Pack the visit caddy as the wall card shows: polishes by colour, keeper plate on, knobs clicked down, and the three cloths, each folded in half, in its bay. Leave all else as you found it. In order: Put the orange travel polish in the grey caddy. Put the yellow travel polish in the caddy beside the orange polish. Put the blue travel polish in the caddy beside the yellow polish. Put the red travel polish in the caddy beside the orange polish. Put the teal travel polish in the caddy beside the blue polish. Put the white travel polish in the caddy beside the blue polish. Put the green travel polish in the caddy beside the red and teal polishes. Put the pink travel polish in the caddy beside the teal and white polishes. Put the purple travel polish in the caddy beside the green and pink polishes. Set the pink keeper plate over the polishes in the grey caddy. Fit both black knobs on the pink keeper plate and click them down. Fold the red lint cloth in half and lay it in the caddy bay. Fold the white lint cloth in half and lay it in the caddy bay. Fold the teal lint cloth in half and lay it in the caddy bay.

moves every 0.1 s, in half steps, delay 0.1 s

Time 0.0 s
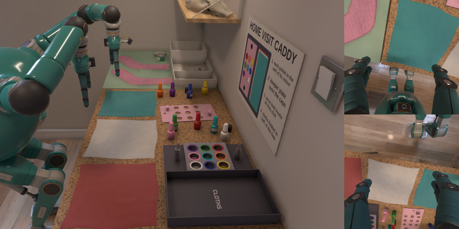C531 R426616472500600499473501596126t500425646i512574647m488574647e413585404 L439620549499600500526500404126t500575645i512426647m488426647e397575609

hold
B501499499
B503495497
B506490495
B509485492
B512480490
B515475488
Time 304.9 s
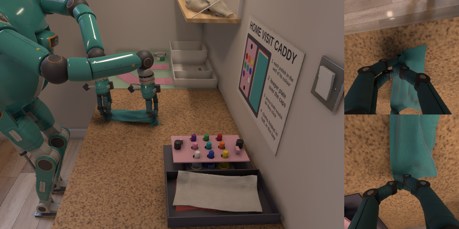C531 R485648488512599501513498599000t500495641i512492642m488507645e411586456 L438651498511599489514509599000t500489640i512484645m488489643e400560564

R500518489501502502500 L500508496500502500500
R502514489501502502500 L501506497500502500500
R502510493 L501504497500502500500
R500506496
hold
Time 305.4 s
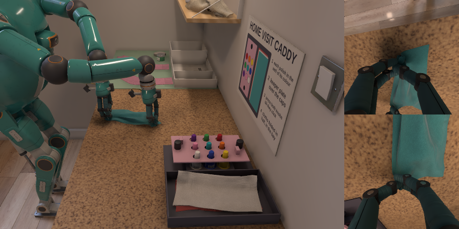C531 R485651485511599501515498599000t500495641i512492642m488507645e411588457 L438653497511599489516510598000t500489640i512484645m488489643e400563563

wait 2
Rt500516491i500490493m500485492 Lt500489490i500514494m500511495
Rt500501499i500507501m500498498 Lt500507500i500505498m500501500
Rt500484504i500524504m500513502 Lt500526505i500494501m500489503
Rt500478505i500530504m500519502 Lt500531506i500489502m500484504
Rt500475505i500527504m500520502 Lt500529506m500483504
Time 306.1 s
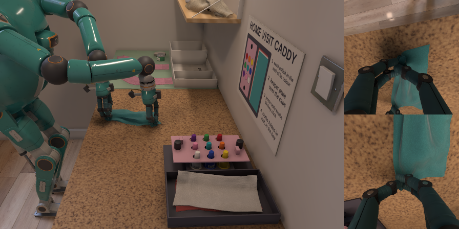C531 R485652485511599501515498599000t500491642i512502643m488512645e411588457 L438653497511599489516510598000t500502642i512483644m488486644e400562563

Rt500487502i500518502m500511501 Lt500519502
Rm500504500 Lm500497500
hold
Rt500501500
Lt500502500
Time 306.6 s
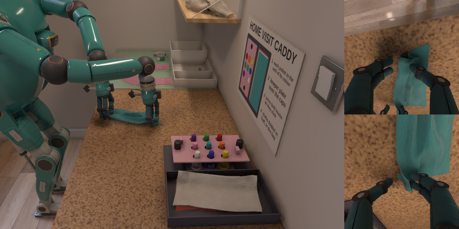C531 R485652485511599501514498599036t500472646i512525647m488526646e411588457 L438653497511599489516510598036t500527645i512474646m488474646e400562563

Lt500501500
hold
Lt500499500
L500498500
R500496500 L500496500
R500494500 L500494500
R500490500 L500492500
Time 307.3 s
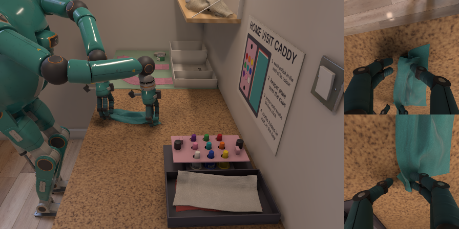C531 R485651485511599501514498599036t500473646i512526647m488526646e411587457 L438652497511599489516510598036t500527645i512474646m488474646e400562563

R500486500 L500488500
R501482502 L500484500
R499478503 L498480501
R499474503 L499476503
R500472504 L501474502
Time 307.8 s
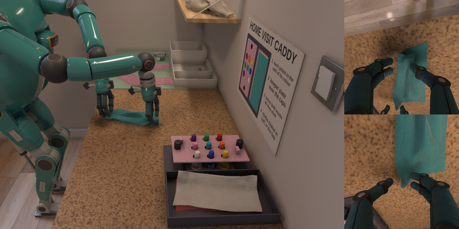C531 R485647486511599501514498599036t500473646i512526647m488526646e411585456 L438648497511599489516509598036t500527645i512474646m488474646e400558564

R500474506 L501476502
R500478506 L501478502501500502500
R501480508499498503500 L499480503501498504500
R501484513500494504500 L499480503502494506500
R500486517500492506500 L500482504504492505500
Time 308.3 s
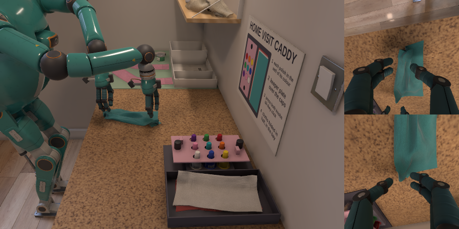C531 R485640488509600501513498599036t500473646i512526647m488526646e412582457 L438641498509599490514509599036t500527645i512474646m488474646e401554565

R499488520500492506500 L498482507505490507500
R499488526500490504500 L496484506505490507500
R499490530500490504500 L498486507505490507500
R500490532500492506500 L497488508505492507500
R500492532500494504500 L495490510505492507500
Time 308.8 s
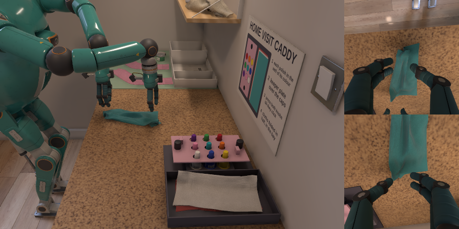C531 R485637494505600501505499600036t500473646i512526647m488526646e415581463 L437638500504600494505505600036t500527645i512474646m488474646e400554564

R500494532500494504500 L497492510504492505500
R499496530500492504500 L497496508503494503500
R498498529500494504500 L497498508503494503500
R498500522499496503500 L497498508503496503500
R500500517 L500498504503496503500
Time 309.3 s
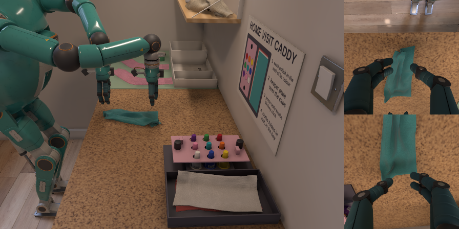C531 R485636502500600501500499600036t500473646i512526647m488526646e418581469 L436636502501600498499502600036t500527645i512474646m488474646e400553564

R501500508500498500500
hold
hold
R500502500 L497504510500502500500
R503506501 L497508520500504500500
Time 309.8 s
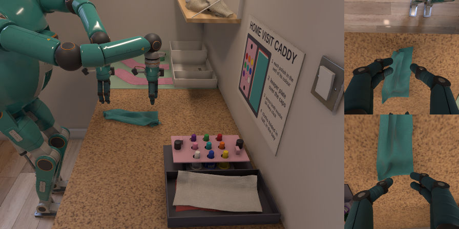C531 R485636504500600501498499600036t500473646i512526647m488526646e418581469 L436636502499600499498501600036t500527645i512474646m488474646e400553564

R505512502 L500510528502506499500
R505514502 L499514530504506499500
R504516500 L499516530504506500500
R504520500 L498520529504508500500
R505524502 L497522527504508500500
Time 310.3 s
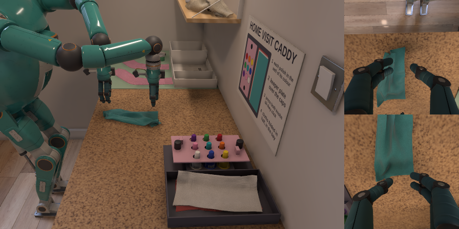C531 R486640504500600501498499600036t500473646i512526647m488526646e419582472 L436640511500600502504498600036t500527645i512474646m488474646e403550569

R505526502 L499524524504508499500
R504526500 L501526519504508499500
R502526499 L499528513504508500500
R503528501 L498528505503506501500
R501526502 L500526500502504499500
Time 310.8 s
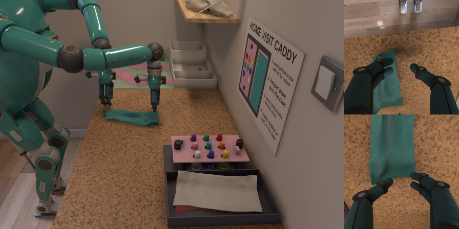C531 R487647504500600501498499600036t500473646i512526647m488526646e419585474 L435646515500600505511495599036t500527645i512474646m488474646e405553571

R500526500 L501526497
R499524498 L500524496
R500522500 L500522494
R500518500 L500518494
R500512500 L500510496
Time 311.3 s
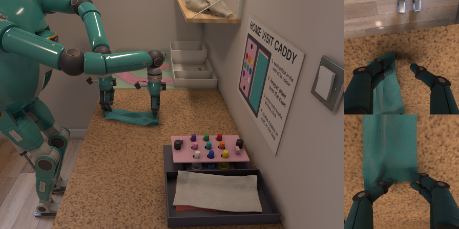C531 R487653504500600501498499600036t500473646i512526647m488526646e418588475 L435653514501600506512494599036t500527645i512474646m488474646e404558568

hold
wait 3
R500502500 L500502500
R500504500 L500504500
R500504500 L500506500
R500504500 L500504500
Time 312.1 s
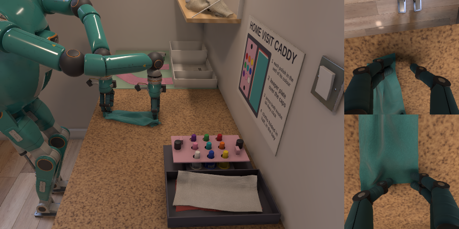C531 R487654504500600501498499600036t500473645i512526647m488526646e418589476 L435654514501600505512494599036t500527645i512474646m488474646e404560568

R500504500 L500504500
R500504500 Lm500499501
L500504500
Rt500499500
Li500500501
R500504500 Lm500498501
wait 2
R501504502 L500504504m500497501
R501504508 L500504511502502499500i500499500
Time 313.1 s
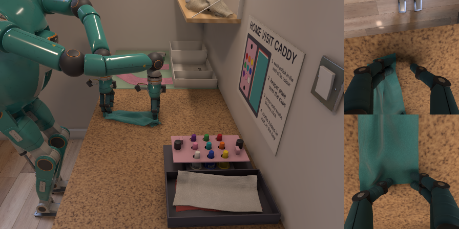C531 R487655505500600500498500600036t500473645i512526647m488526646e418589476 L435654514501600505512495599035t500527645i512474647m488475646e404559568

R499504513501502502500 L501504519i500499500
R499504520 L501504525503502501500
R499504524 L503504529503504501500
R499504526502502499500t500503500i500497500m500498500 L501502532i500504500m500501500
R500504528502504499500t500507499i500494499m500495499 L501502536503504501500m500503500
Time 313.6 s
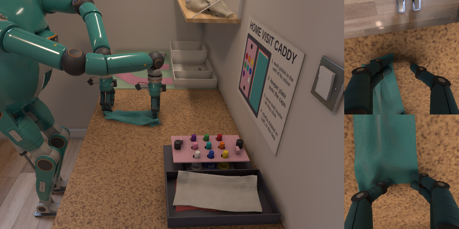C531 R487655508500600500499500600038t500471645i512526647m488526646e419589479 L435654518501600505514495599039t500527645i512471647m488470647e406556573

R498502529500504500500t500511497i500492498m500492498 L501502536503504501500i500504500
R499502530501504502500t500509498m500494499 L501502536502504499500i500504500m500504500
R499502530t500505499i500497500 L502502538502504499500i500502499m500505499
R501502530502504499500t500500501i500500501 L502502538503504501500i500500499m500506499
R501502530m500500501 L501502536503504501500i500499500m500506499
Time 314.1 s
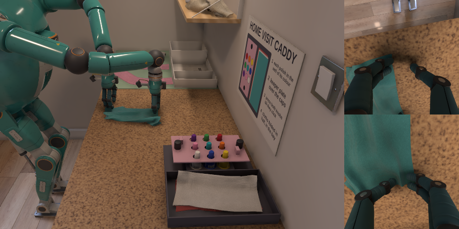C531 R486655516499600501503499600020t500480644i512517645m488519645e420589484 L436654527501600505518494598036t500527645i512476647m488472647e409551579

R500502528500504500500 L501500536
R497504527m500501501 L502500533500502500500
R499504524500502500500t500501500 L503502529500504500500
R498504522500502500500t500501500 L501502525m500499500
R500504522 L500502523503502501500m500498500
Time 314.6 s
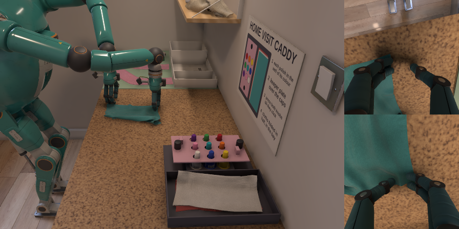C531 R486655522500600500506500600023t500477645i512518646m488519646e421589488 L436654536501600506520494598035t500527645i512473647m488476646e411547584

R499504520503502501500t500501500 L502504521503502501500
R499504513i500501501 L501504515
R499506509 Li500503499m500499500
hold
R500506504t500502500 L499504503i500505499
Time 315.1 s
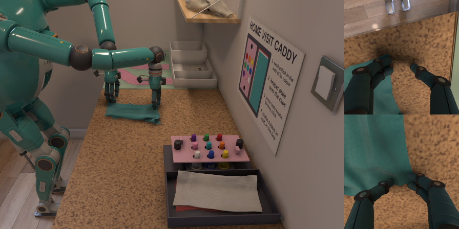C531 R486655525500600500507500600026t500475646i512518646m488519646e421589490 L436654539501600506521494597037t500527645i512471647m488474647e411546586

Ri500501500
Li500504500
Rm500501500 Li500504500
L502496499500500500500i500504500
L501490497
L501486491i500502500
L499486487i500499500
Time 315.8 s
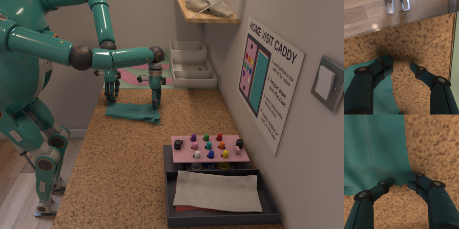C531 R486655525500600500507500600028t500474646i512519646m488520646e421589491 L436653539501600506521494597035t500527645i512476646m488474647e411545586

R499506503 L502488482i500498500
L501492476496498500500
L502498471494496500500
L502500467494494500500i500499500
L502500465494494500500
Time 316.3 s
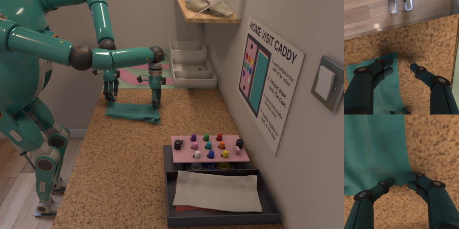C531 R486655525500600500507500600028t500474646i512519646m488520646e421589490 L436651533501600504519496598036t500527645i512475646m488474647e410546583

L500502468494494500500
L500504472
L500506478498498501500
L501512485
L502516489
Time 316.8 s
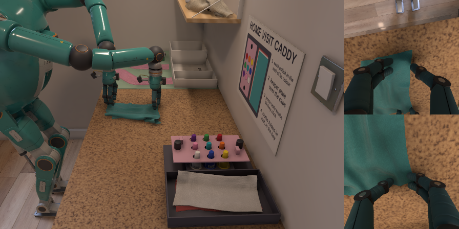C531 R486655525500600500507500600028t500474646i512519646m488520646e421589490 L436652525500600500516500599036t500527645i512474646m488474647e409550580

L502514495
hold
hold
hold
L502500499
L502502499
